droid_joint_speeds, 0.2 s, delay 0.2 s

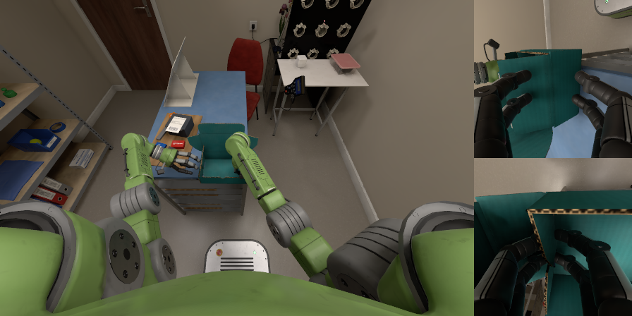R joints -27 -14 71 42 30 -119 -23, 486 -37 859, 10 -14 -98, 1 99 -14, 0, tips 17 -5 146, 18 8 145, -18 4 145, -18 -9 146. L joints 27 -1 72 12 112 -151 -54, 468 206 924, -11 -83 -55, 8 54 -84, 57, tips 19 37 147, 18 -37 146, -18 -38 146, -18 36 146. Torso joints 738. Base. Head 0 57. Camera 101 2 1572, 54 0 -84, 0 -100 0

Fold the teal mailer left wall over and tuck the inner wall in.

[0.04, 0.15, -0.03, -0.16, 0.11, -0.10, 0.01, 1.00, 0.000, 0.000, 0.000, 0.000, 0.000, 0.000, 0.000, 0.000, 0.000, 0.000, 0.000, 0.000, -0.20, -0.29, 0.13, 0.42, -0.43, 0.25, 0.02, 0.54, 0.000, 0.000, 0.000, 0.000, 0.000, 0.000, 0.000, 0.000, 0.000, 0.000, 0.000, 0.000, 0.000, 0.000, 0.000, 0.00, 0.00, 0.00]
